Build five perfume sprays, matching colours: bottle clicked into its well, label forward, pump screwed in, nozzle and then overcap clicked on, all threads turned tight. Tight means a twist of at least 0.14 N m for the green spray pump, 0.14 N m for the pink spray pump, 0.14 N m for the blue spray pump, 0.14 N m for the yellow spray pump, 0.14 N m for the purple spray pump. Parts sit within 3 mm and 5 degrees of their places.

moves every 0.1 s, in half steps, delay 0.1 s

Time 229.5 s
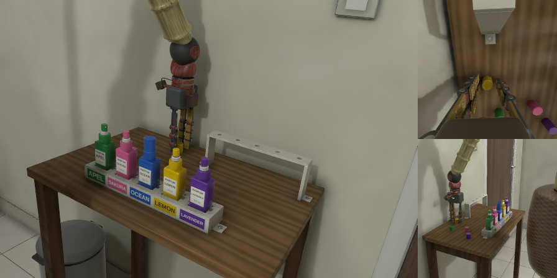C522 R488600484500600500447500415038e441451434

hold
hold
hold
hold
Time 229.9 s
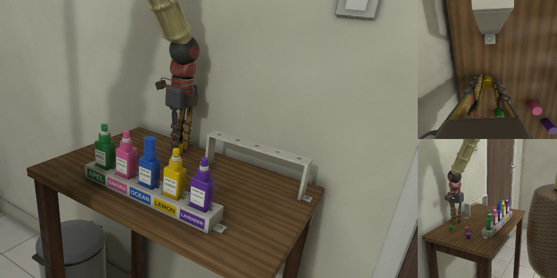C522 R488600484500600500447500415023e441451434

R501488487500498500500
R500476472500496500500
R502458441502490501500
R503444411500486500500
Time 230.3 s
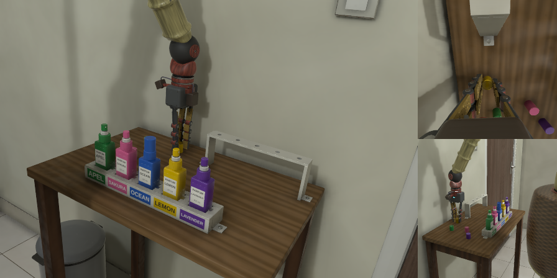C522 R488598482500600500449500414023e441449433

R506434393500484500500
R505432388497482501500
R504434387497482501500
R504434387497482501500
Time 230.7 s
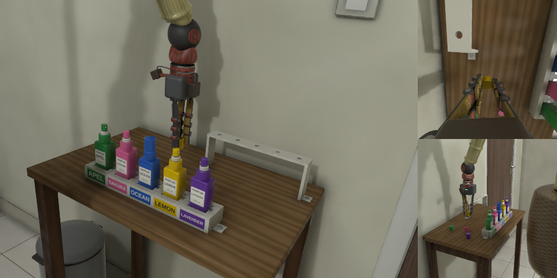C522 R489586462501600501459501409023e441433420

R504434386497482501500
R504432386497482501500
R504432386497482501500
R504434386497482501500
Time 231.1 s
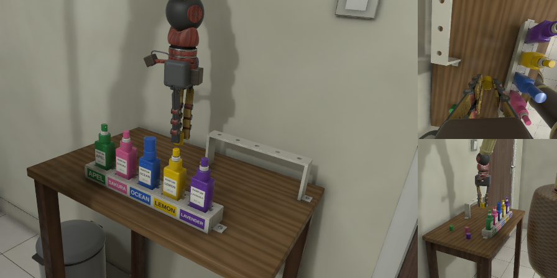C522 R490573439501600501471501404023e439418405

R505436388497482501500
R505438395497484501500
R503450417497488501500
R501466444498490499500
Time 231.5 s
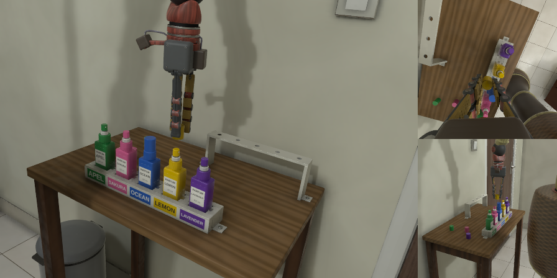C522 R491560416500600501483501402023e435406390

R500484474
hold
hold
hold
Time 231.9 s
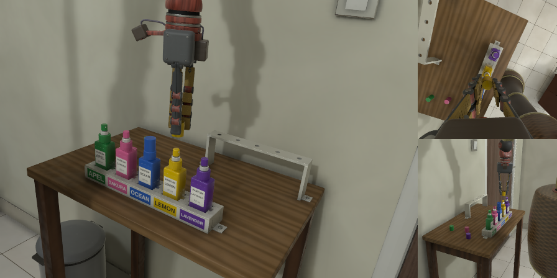C522 R491556408500600500487500401023e433403385

hold
hold
R496494499
hold
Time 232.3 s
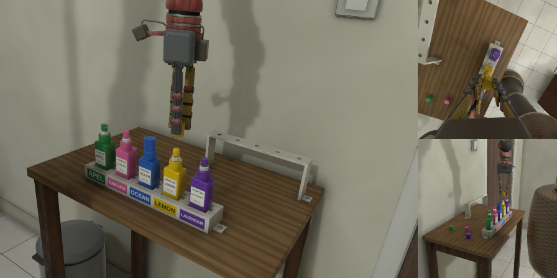C522 R491556409501600500487500401023e433403385

hold
hold
R496510499
R494524498
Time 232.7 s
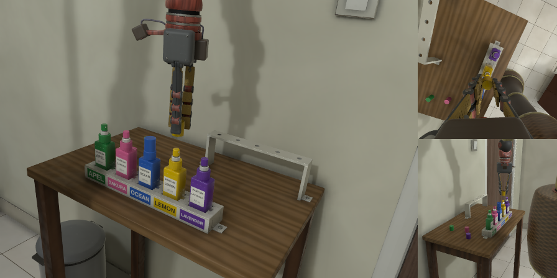C522 R491556409501600500487500401023e433402385

R494538498
R498542499500502500500
R498538499500510500500
R496528499500520500500
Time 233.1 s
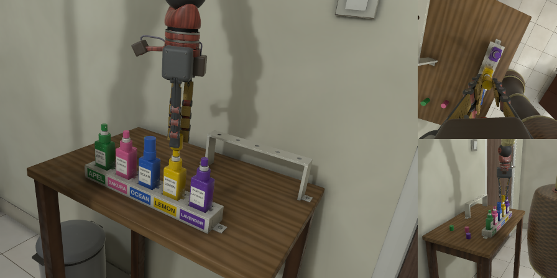C522 R490565409500600500486500401023e437407387

R496516499501534498500
R496512499501544498500
R496508499500546500500
R496508499500540500500
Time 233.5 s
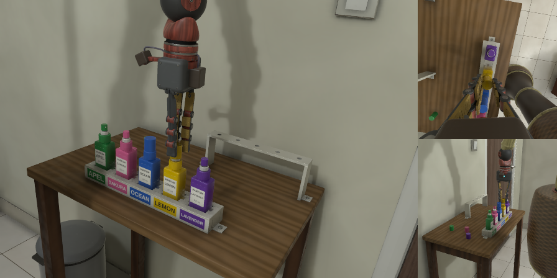C522 R490569408500600500461500408023e439410388

R498510499500524500500
R494512498
R491516496
R491518496
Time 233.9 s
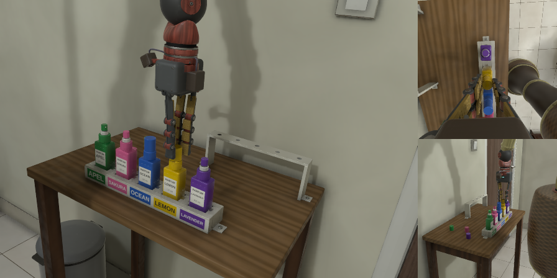C522 R490570409501600500447501415023e440411388

R493512497
R494504498
hold
hold
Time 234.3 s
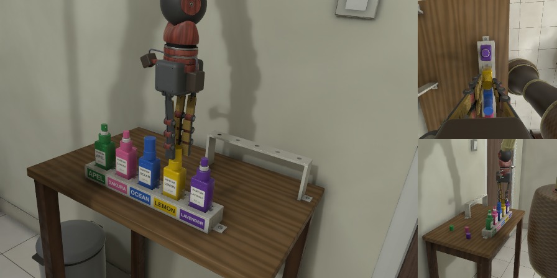C522 R490570409500600500447500415023e440411388

R495504496
hold
hold
R496498499500500500500
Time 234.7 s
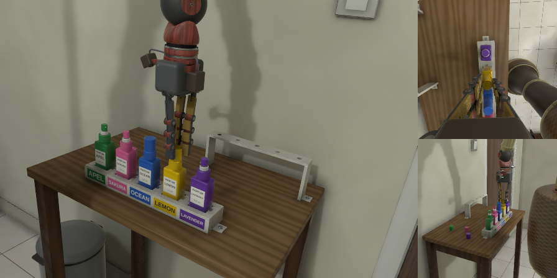C522 R490570409500600500447500415023e440411388

R498494499
hold
R500492500
hold
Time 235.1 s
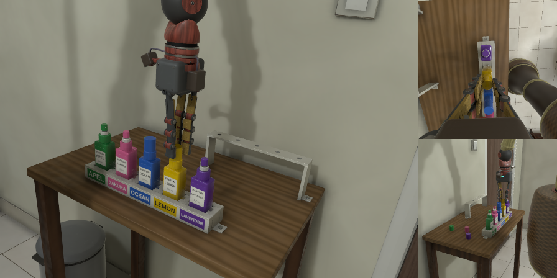C522 R490570409500600500447500415023e440411388

R498494499
hold
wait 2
R494508498
R491520496
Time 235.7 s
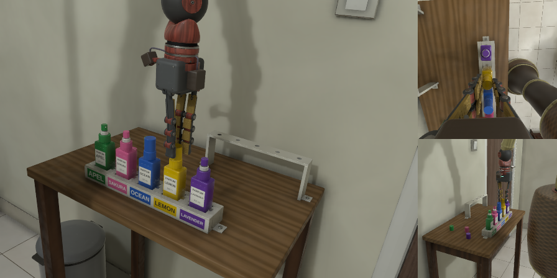C522 R490569409500600500447500415023e440411388

R489524496
R489528496
R494516498
R496502499499500502519
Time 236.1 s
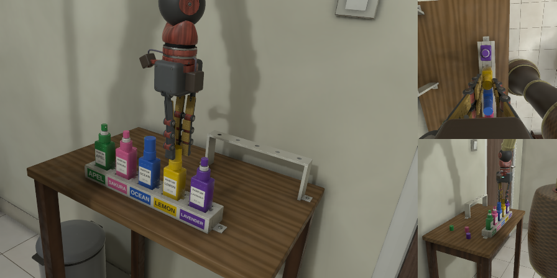C522 R490570409501600501447501415023e441412388

R496500499
hold
hold
hold
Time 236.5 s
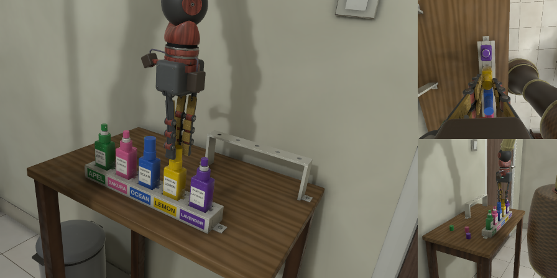C522 R490570409500600500447500415023e440411388

hold
R498496499
hold
hold
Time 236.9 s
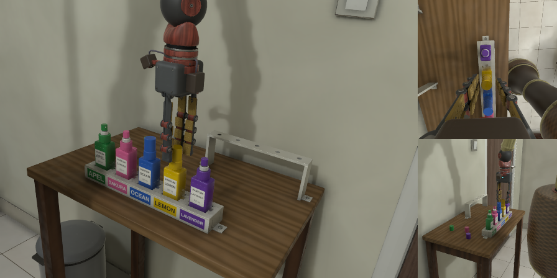C522 R490571409500600500447500415042e441412388

R498506499
R498518499
R498536499
R498546499
